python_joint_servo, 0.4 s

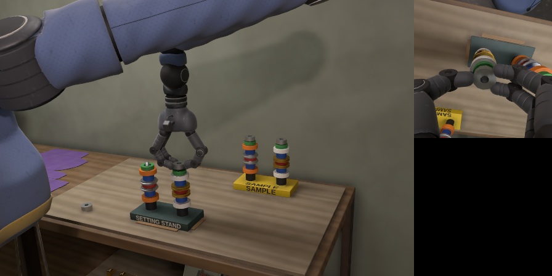R joints 115 53 -122 134 -72 3 75, 544 -287 183, -1 0 -100, -4 100 1, 25, tips 0 -25 158, 15 23 160, -15 22 160. Torso joints 784. Base. Camera -484 -818 612, 88 38 -29, 38 -92 -5
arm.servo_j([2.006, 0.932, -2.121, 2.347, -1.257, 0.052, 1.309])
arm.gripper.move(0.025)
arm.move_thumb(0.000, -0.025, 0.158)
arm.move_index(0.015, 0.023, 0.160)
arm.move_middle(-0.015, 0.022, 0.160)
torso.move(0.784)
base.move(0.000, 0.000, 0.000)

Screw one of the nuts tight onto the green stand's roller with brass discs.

arm.servo_j([1.986, 0.938, -2.094, 2.348, -1.276, 0.056, 2.089])
arm.gripper.move(0.010)
arm.move_thumb(0.000, -0.015, 0.154)
arm.move_index(0.015, 0.015, 0.156)
arm.move_middle(-0.015, 0.015, 0.157)
